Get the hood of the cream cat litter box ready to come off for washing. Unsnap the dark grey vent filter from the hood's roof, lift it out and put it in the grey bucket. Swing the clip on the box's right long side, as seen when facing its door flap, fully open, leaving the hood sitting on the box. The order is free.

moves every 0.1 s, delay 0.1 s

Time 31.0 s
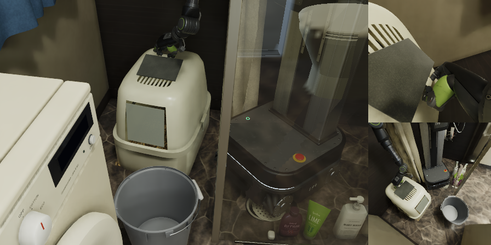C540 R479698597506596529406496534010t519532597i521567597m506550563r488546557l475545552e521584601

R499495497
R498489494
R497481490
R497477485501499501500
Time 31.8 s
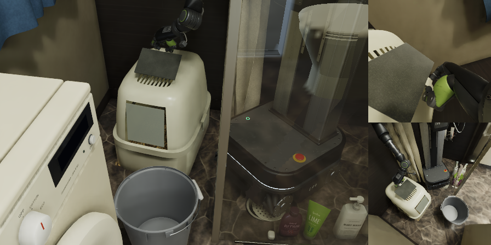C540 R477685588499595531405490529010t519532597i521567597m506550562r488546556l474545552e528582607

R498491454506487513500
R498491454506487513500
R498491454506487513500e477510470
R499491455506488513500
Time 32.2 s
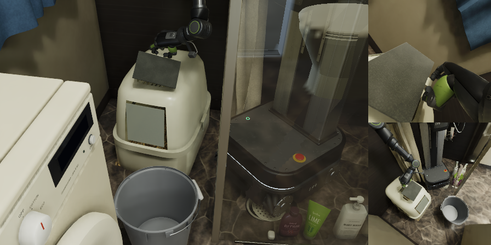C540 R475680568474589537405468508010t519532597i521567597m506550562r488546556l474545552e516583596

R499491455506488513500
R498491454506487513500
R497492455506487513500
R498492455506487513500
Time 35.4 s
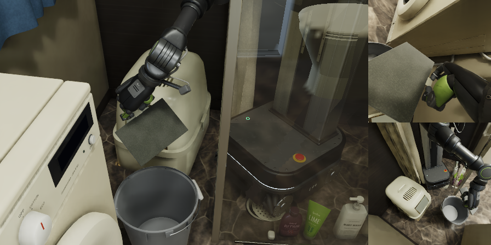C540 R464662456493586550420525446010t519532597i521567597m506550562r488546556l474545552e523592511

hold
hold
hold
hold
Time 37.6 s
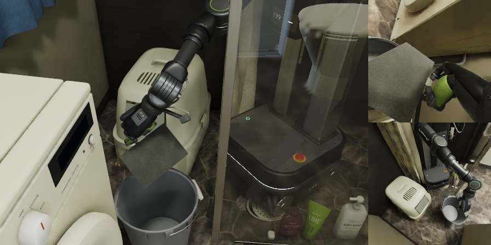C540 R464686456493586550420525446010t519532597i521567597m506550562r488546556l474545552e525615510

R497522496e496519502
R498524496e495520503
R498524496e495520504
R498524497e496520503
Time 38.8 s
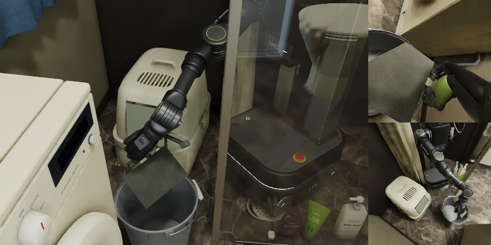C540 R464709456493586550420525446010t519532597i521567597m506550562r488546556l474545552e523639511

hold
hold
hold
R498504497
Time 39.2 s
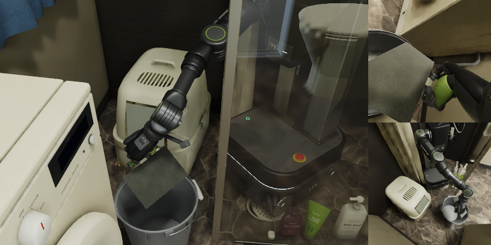C540 R464709456493586550420525446010t519532597i521567597m506550562r488546556l474545552e522639512

R498507497e496502503
R499511497e495507503
R498514497e495511504
R498518497e495515503
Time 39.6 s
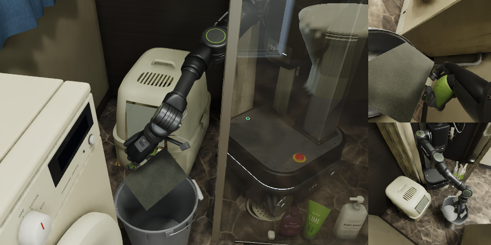C540 R464711456493586550420525446010t519532597i521567597m506550562r488546556l474545552e523641512

R498522497e496518503
R499525497e499521501
R499526497e502521499
R499524497e500519500
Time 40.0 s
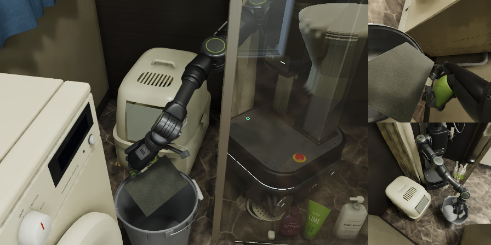C540 R464720456493586550420525446010t519532597i521567597m506550562r488546556l474545552e523649511

R498520497e496516502
R498520498e495517502
R498519497e496515503
R498518497e496515502
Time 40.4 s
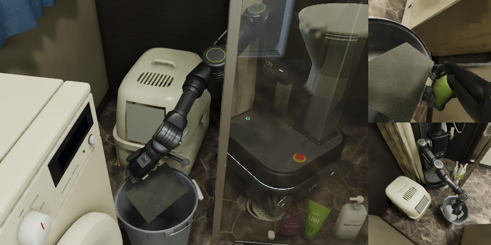C540 R464728456493586550420525446010t519532597i521567597m506550562r488546556l474545552e524657511

R498519497e496516502
R498520498501500500500e497517502
R498522497e497518502
R499524497e497520502
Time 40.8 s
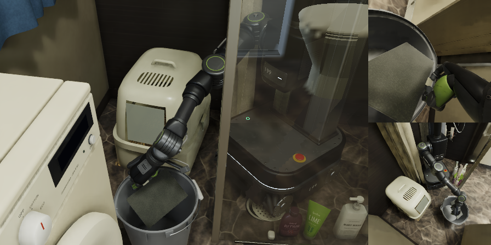C540 R464735456493586550420525446010t519532597i521567597m506550562r488546556l474545552e524665511

R499524497e496520503
R498524498e496520503
R498525498e497521503
R499524498e496521503
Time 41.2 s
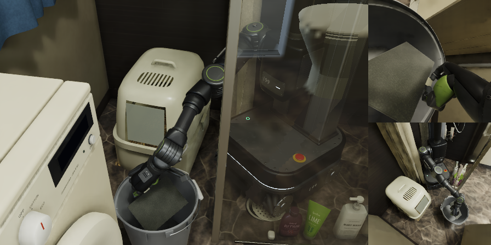C540 R464745456493586550420525446010t519532597i521567597m506550562r488546556l474545552e524674511

R499522497e496519503
R498523497e496520503
R498524497e497521502
R499525498e496521503
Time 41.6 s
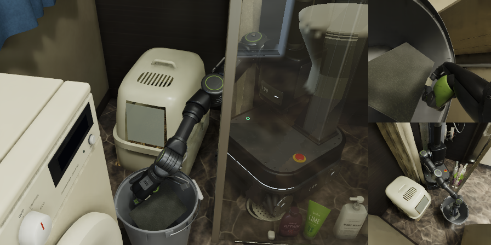C540 R464755456493586550420525446010t519532597i521567597m506550562r488546556l474545552e523683511

R499526498e497521502
R498525498e497521502
R499524498e498521502
R499522498e497519502
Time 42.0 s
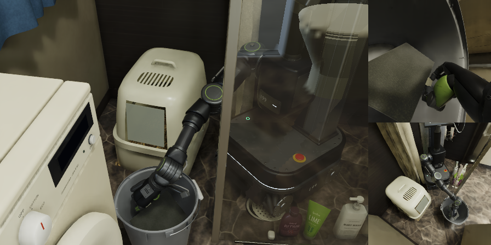C540 R464765456493586550420525446010t519532597i521567597m506550562r488546556l474545552e523693511

R499523498e497519502
R498523498e496520502
R499525498e497522502
R499523498e497520502
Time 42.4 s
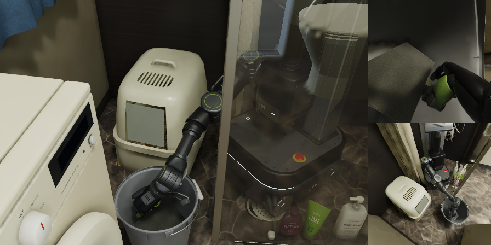C540 R464773456493586550420525446010t519532597i521567597m506550562r488546556l474545552e523702511

R499523498e497519502
R498521498e495518503
R499518498e492517506
R499514499e493513505
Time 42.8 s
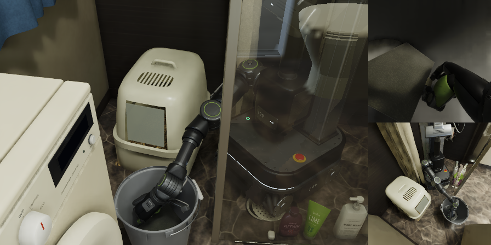C540 R464783456493586550420525446010t519532597i521567597m506550562r488546556l474545552e523711511

R498510499e496507503
Re498503502
hold
R500503499
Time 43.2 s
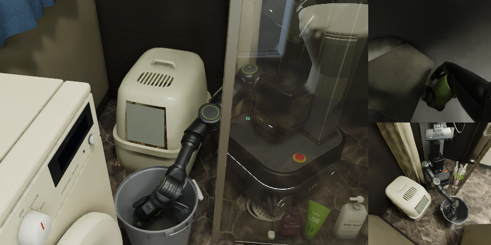C540 R464785455493586550420525446010t519532597i521567597m506550562r488546556l474545552e521716512

hold
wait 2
Rt500508496i501493497m500501499r500501499
R499501498t500503499i500497499m500500499
Rt500499500i500500501m500499500r500499500
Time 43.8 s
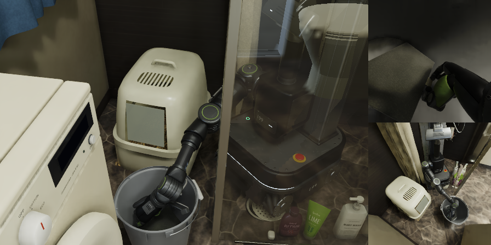C540 R464785456493586550420525446010t518532597i521567597m506550562r488547556l474545552e521716512

Ri500501500m500499501r500499501
R499502499t501498501i500501500
Rt500497501i500502500
Rt500495499i499504500
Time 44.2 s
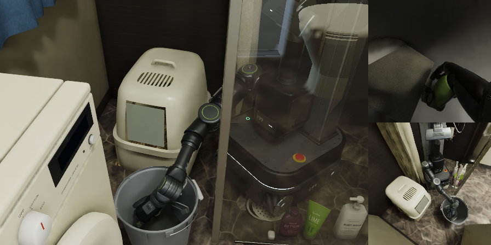C540 R464785456493586550420525446012t519530598i521569598m506549562r488546556l474545552e521716512

Rt500493499i499507500m500500504r500500503l499500502
Rt500496499m500500505l500499503
Rt500499500m500500505
R499501499m500501505r500500504l500500504
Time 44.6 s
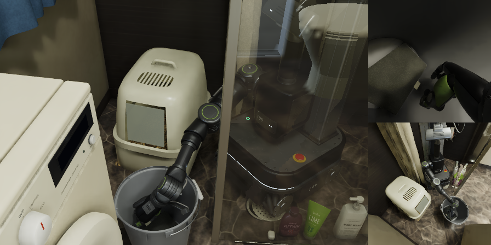C540 R464785456493586550420525446022t518524597i520575598m506549566r488546559l474544554e521716512

R499498499r500500504l500500504e497494502
R499494498e498490501
R500491498m500500501e498487501
R500487499e498483502
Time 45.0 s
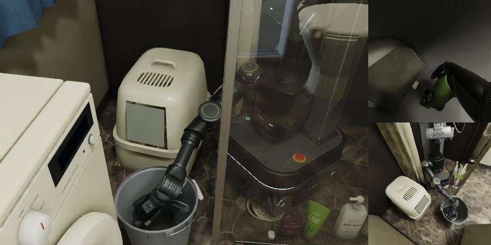C540 R464783455493586550420525446022t519525597i520576598m506550570r488546563l474544558e521714512

R499483499i500499500e498479502
R499479499e496477503
R499476498e494474504
R499476498e494475504
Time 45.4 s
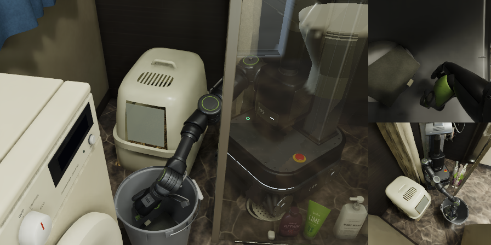C540 R464774456493586550420525446021t519525597i520575598m506550570r488546563l474544558e521706513

R499481499e496478504
R499482499e497478503
R499481499e498477502
R499481498e498477502
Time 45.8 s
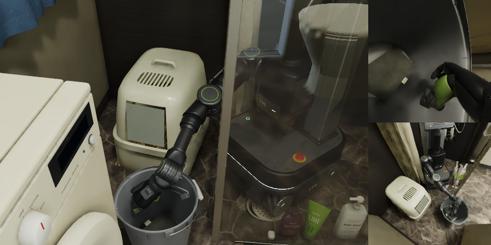C540 R464764456493586550420525446021t519525597i520575598m506550570r488546563l474544558e520696513

R499482498e498478502
R499481498e497478503
R499481498e497478503
R499482498e497478502
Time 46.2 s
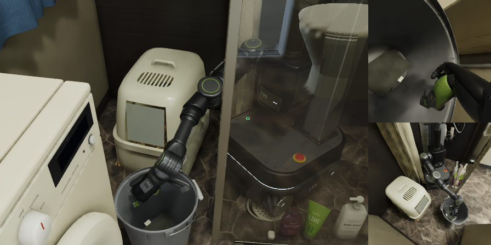C540 R464757456493586550420525446021t519525597i520575598m506550570r488546563l474544558e520687513

R499483498e497479503
R498483498e497480504
R498484499e497481503
R499484498e497480503
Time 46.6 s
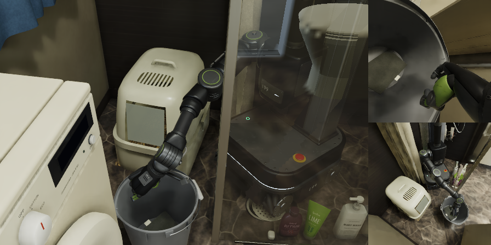C540 R464747456493586550420525446021t519525597i520575598m506550570r488546563l474544558e520679513

R499485498e497480502
R499484498e496480503
R499485498e497481503
R499484498e497481503
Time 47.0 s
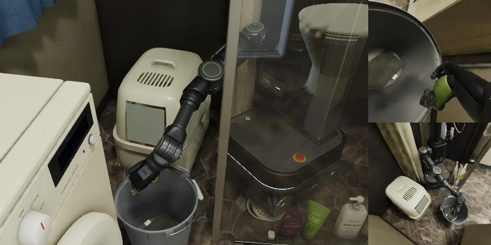C540 R464740456493586550420525446021t519525597i520575598m506550570r488546563l474544558e520671513

R499485498e497481503
R498484498e497480503
R498484498e497480503
R499482497e496479503
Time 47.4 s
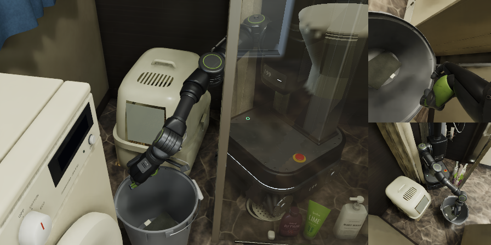C540 R464732456493586550420525446021t519525597i520575598m506550570r488546563l474544558e521664513

R499483498e496480504
R498483498e496479504
R498484498e496480503
R499486497e497482503
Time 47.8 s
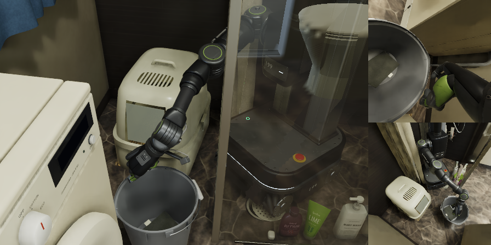C540 R464724456493586550420525446021t519525597i520575598m506550570r488546563l474544558e521656513

R499486497e497482503
R499486498e497482503
R498483498e497479503
R498483498e497478503
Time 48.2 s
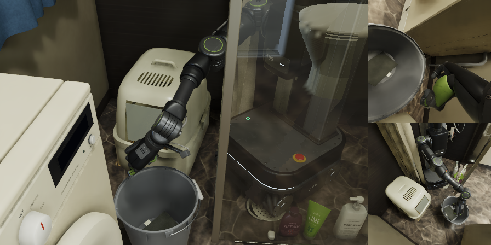C540 R464717456493586550420525446021t519525597i520575598m506550570r488546563l474544558e521649513

R499486497e498480502
R499490497e500484501
R499494497e499489502
Re497494503
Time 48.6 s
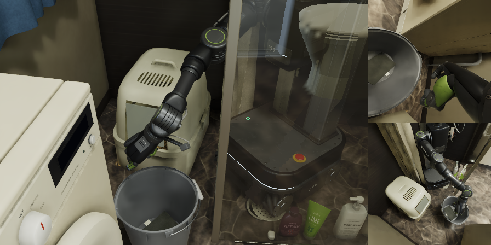C540 R464710456493586550420525446021t519525597i520575598m506550570r488546563l474544558e522641512

hold
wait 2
R498501497
hold
hold
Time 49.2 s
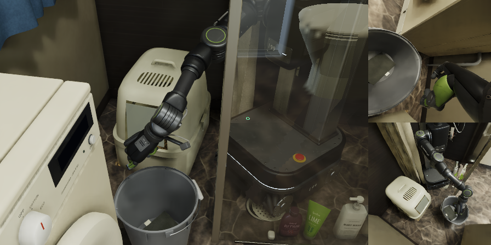C540 R464710456493586550420525446021t519525597i520575598m506550570r488546563l474544558e522640512

Ri500501500
Rt509505502i500507502m500500504r500500501
Rt528519502i501521506m499507522r500498511l500500503
Rt540536493i504541499m498541540r497518536l497505520
Rt534550480i506543491m498577526r494559539l489532534
Rt509553470i506530488m500579502r493584514l481558521
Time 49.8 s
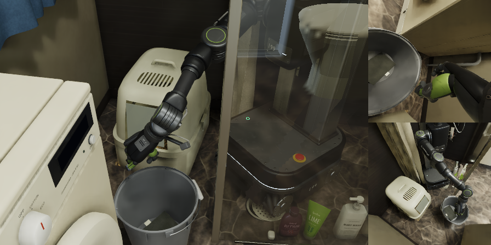C540 R464710456493586550420525446020t545540600i520597604m505557594r488545577l476545564e522640512

Rt493538476i506517488m500551484r496568492l486562499
Rt492518488l496540487
Rt495504498i503501499m500499500r501507494l499515490
Rt496495507i502494506m500463515r501483510l501500501
